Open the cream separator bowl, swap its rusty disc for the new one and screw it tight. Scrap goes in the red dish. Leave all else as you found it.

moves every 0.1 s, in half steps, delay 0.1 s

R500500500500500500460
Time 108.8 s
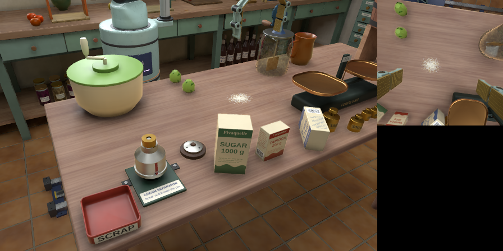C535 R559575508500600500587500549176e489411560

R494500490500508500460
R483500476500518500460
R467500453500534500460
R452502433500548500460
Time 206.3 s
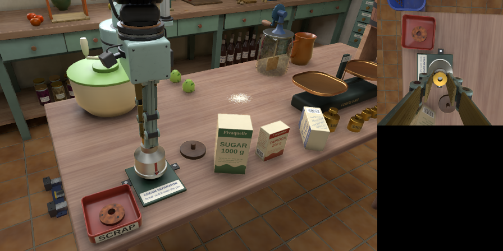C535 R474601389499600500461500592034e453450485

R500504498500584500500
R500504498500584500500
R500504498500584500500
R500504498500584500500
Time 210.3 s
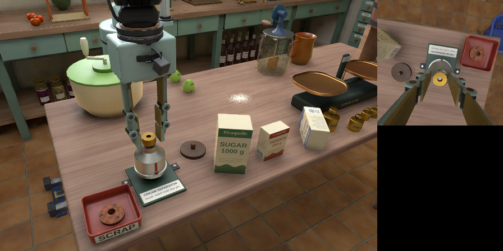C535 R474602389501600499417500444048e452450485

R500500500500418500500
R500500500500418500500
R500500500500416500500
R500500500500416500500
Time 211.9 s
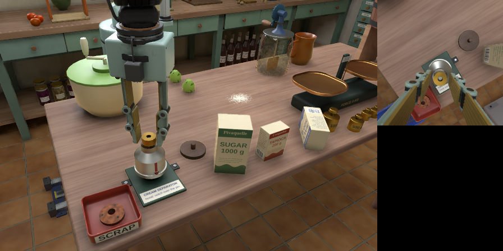C535 R474602390500600501600500491048e453451484

R500500500500418500500
R500500500500418500500
R500500498500418500500
R500500498500418500500
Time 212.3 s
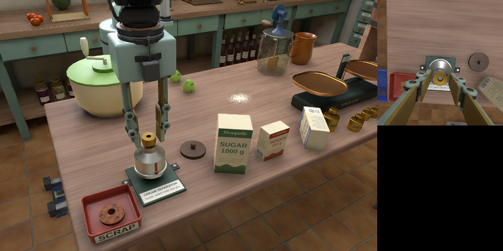C535 R474602390500600501587500549048e453451484

R500500500500416500500
R500500502498416500500
R500500500498418500500
R500498500500418500500
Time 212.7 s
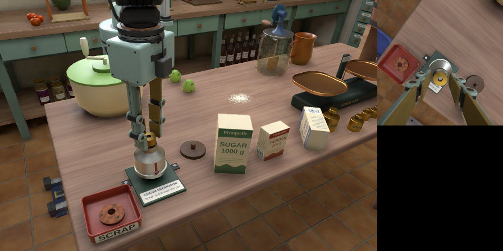C535 R474602389499600500543500590048e453451485

R500500500500418500500
R500500502500418500500
R500498500500418500500
R500500500500416500500
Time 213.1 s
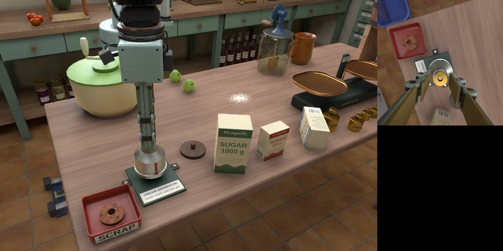C535 R474602389500600499484500599048e453450485

R500500500500416500500
R500500500500418500500
R500500500500418500500
R500500500500418500500
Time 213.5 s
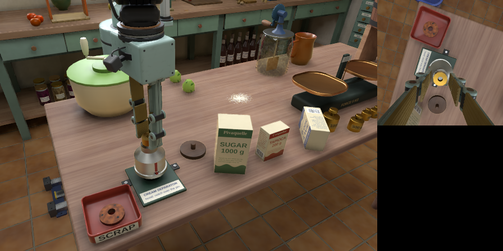C535 R474601389500600499430500572048e453450485

R500500500500418500500
R500500500500422500500
R500500500500450500500
hold
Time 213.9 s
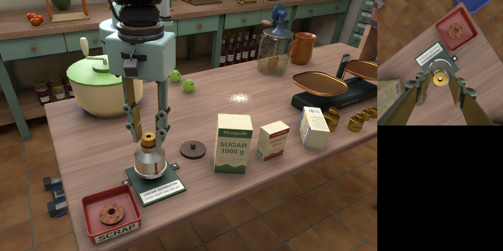C535 R474602389500600499404500527048e453450485

hold
R500500500500502500460
R500500500500500500460
R500500500500500500460
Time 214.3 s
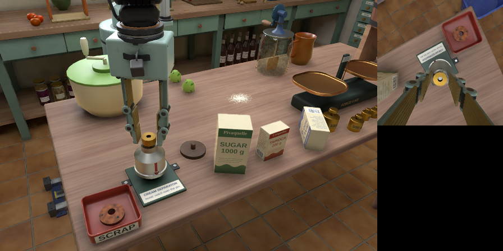C535 R474601389500600499401500512048e453450485

hold
R500500500500500500462
hold
hold
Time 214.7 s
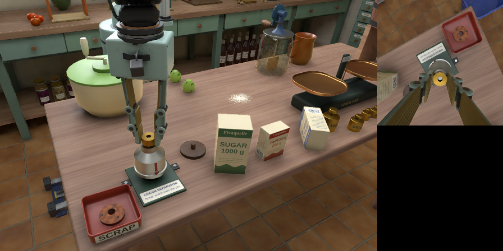C535 R474601389500600499401500512035e453450485

hold
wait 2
R500500500500534500500
R500500500500568500500
R500500500500582500500
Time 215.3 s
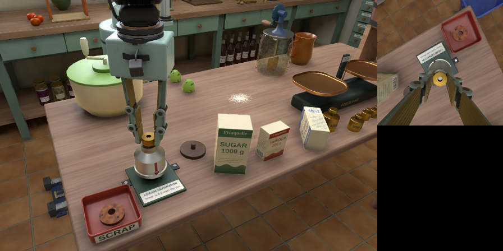C535 R474601389500600499402500521034e453450485

R500500500500582500500
R500500500500584500500
R500500500500584500500
R500500500500582500500
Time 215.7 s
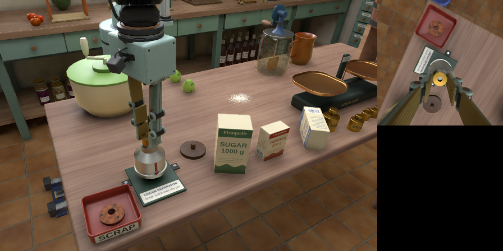C535 R474602389500600499432500573034e453450485

R500500500500582500500
R500500500500582500500
R502500500500584500500
R502500500500584500500
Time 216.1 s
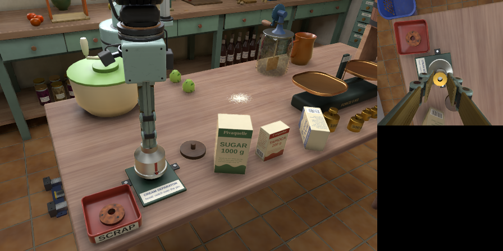C535 R474602390499600500485500599034e453450485

R500500500500582500500
R500500500500582500500
R500500500500582500500
R500500500500582500500
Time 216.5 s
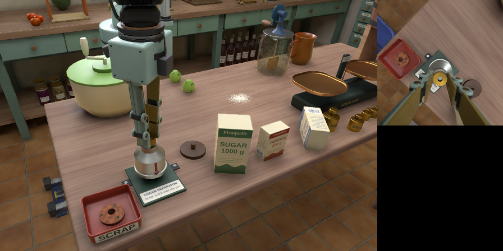C535 R474602390499600500545500589034e453450485

R500500498500584500500
R500500498500584500500
R500500498500582500500
R500500498500582500500
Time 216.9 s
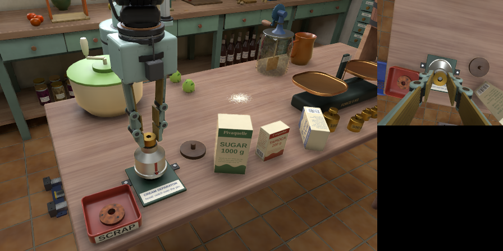C535 R474602390499600501588500547034e453451485

R500500498500582500500
R500500498500584500500
R500500498500584500500
R500500498500584500500
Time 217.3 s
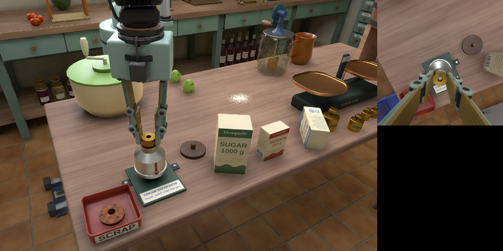C535 R474602390500600501599500489034e453451484

R500500498500584500500
R500500498500586500500
R500500500500584500500
R500500500500582500500
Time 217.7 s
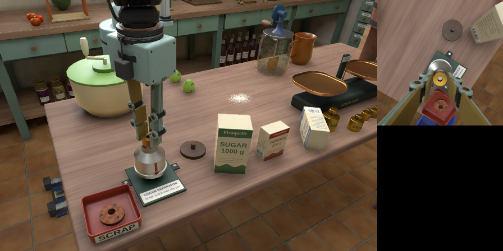C535 R474602390500600501579500439034e452451484

R498500500500582500500
R498500500500584500500
R498500500500584500500
R500500500500582500500
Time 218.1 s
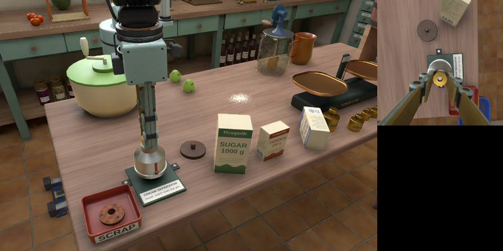C535 R475602390501600500522500402034e452451485

R500500500500582500500
R500500500500582500500
R498500500500582500500
R498500500500582500500
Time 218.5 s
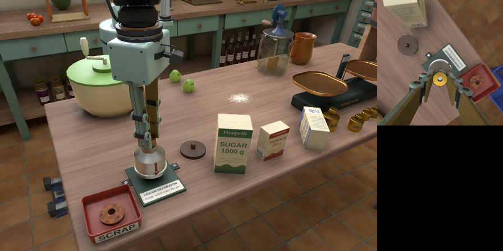C535 R475602389501600500462500407034e452450485

R500500500500584500500
R500500500500584500500
R500500500500570500500
R500500500500538500500
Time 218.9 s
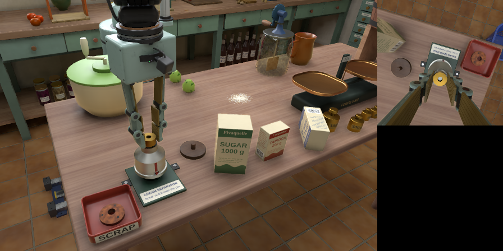C535 R474602389501600499416500446034e452450485

R500500500500512500500
hold
hold
R500500500500500500513
hold
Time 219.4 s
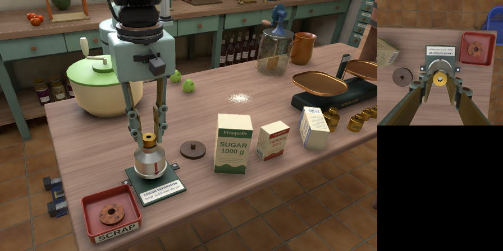C535 R474602389501600499408500461034e452450485

hold
hold
hold
hold
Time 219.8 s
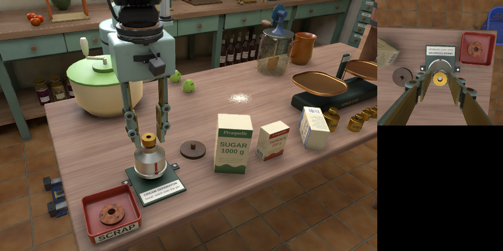C535 R474602389501600499408500461048e452450485

R500500500500488500500
R500500500500456500500
R500500500500428500500
R500500500500418500500
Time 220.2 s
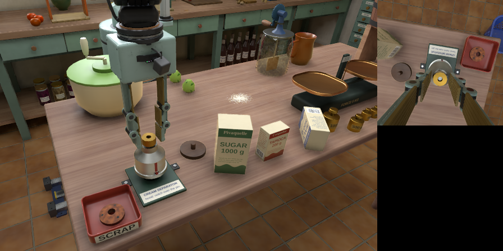C535 R474602389501600499418500443048e452450485

R500500500500418500500
R500500500500418500500
R500500500500416500500
R500500500500416500500
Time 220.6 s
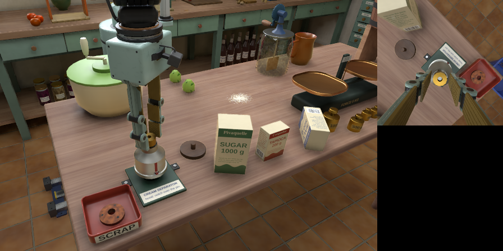C535 R474602389501600500458500409048e452450485

R500500502500418500500
R500500502500418500500
R500500500500416500500
R500500498500416500500
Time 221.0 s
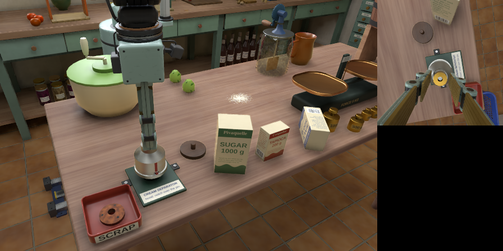C535 R475602390501600500526500403048e452451485

R500500500500418502500
R500500500500418502500
R500500500500416500500
R500500500500416500500
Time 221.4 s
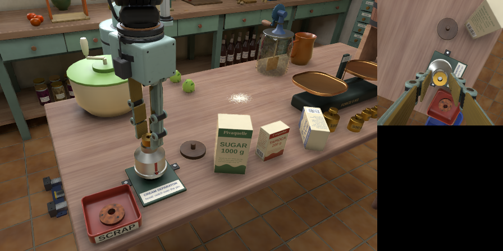C535 R475602390500600501576500436048e453451484

R500500500500416500500
R500500500500416500500
R498500500500416500500
R500500500500418500500
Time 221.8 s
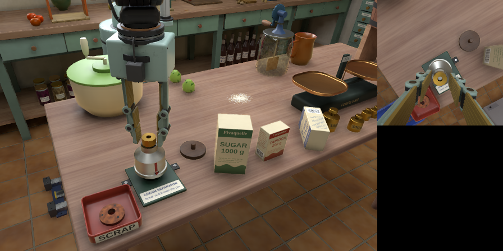C535 R474602390500600501600500492048e453451484

R500500500500418500500
R500502500500418500500
R500500500500416500500
R500498500500416500500
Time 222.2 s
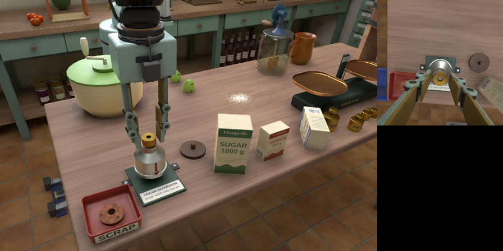C535 R474602390499600500590500544048e453451484

R500500500500418500500
R500500500500418500500
R500500500500418500500
R500500500500418500500
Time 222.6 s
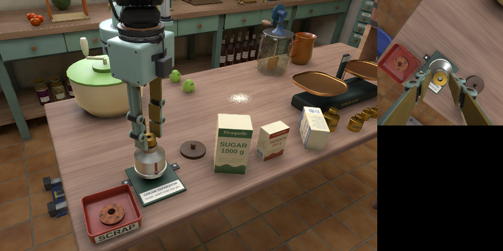C535 R474602389499600500542500591048e453451485

R500500500500418500500
R500500500500416500500
R500500500500416500500
R500500500500418500500
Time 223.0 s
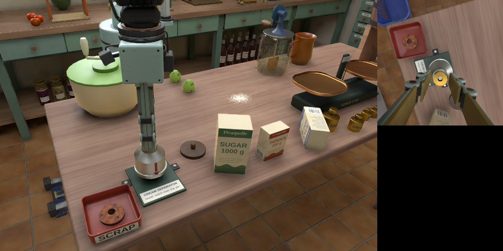C535 R474602389499600500482500598048e453451485

R500500500500418500500
R500500500500418500500
R500500500500418500500
R500500500500418500500
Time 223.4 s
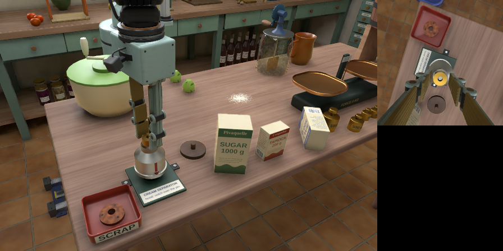C535 R474602389500600499429500570048e453450485

R500500500500418500500
R500498500500418500500
R500500500500438500500
R500500500500470500500
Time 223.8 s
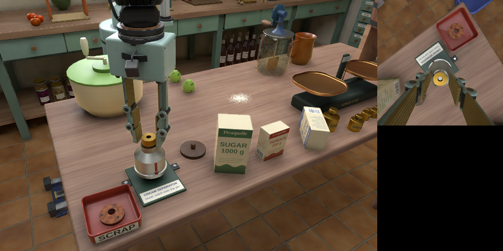C535 R474602389500600499402500519048e453450485

hold
R500500500500502500460
R500500500500502500460
R500500500500500500460
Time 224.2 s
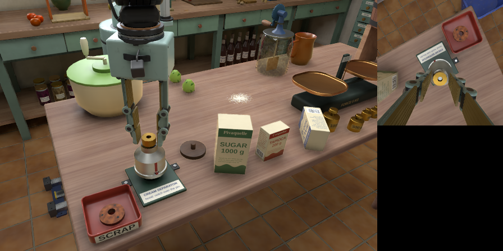C535 R474602389500600499401500512042e453450485

R500500500500500500464
hold
hold
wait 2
R500502500500534500500
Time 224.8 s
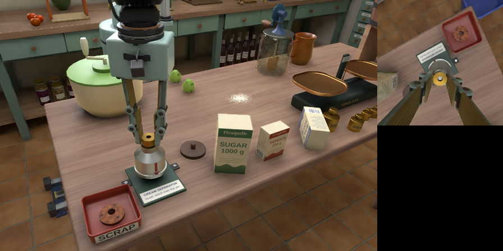C535 R474602389500600499401500512034e453450485

R500502500500568500500
R500502500500582500500
R500502500500582500500
R500502500500582500500
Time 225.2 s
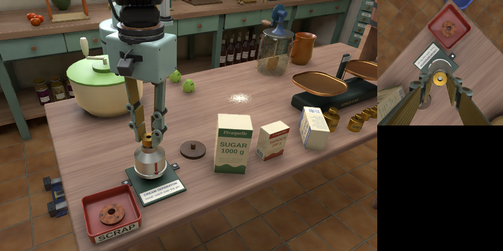C535 R474602389500600499413500549034e453450485

R500502500500584500500
R500502500500584500500
R500502500500582500500
R500502500500582500500
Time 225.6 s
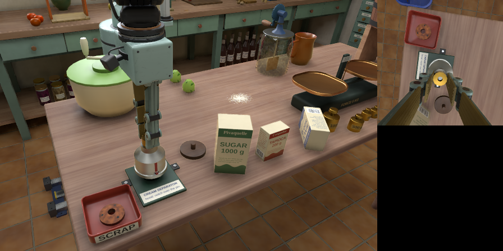C535 R474602389499600500457500590034e453450485

R500502500500584500500
R500502500500584500500
R500502500500582500500
R500502500500582500500
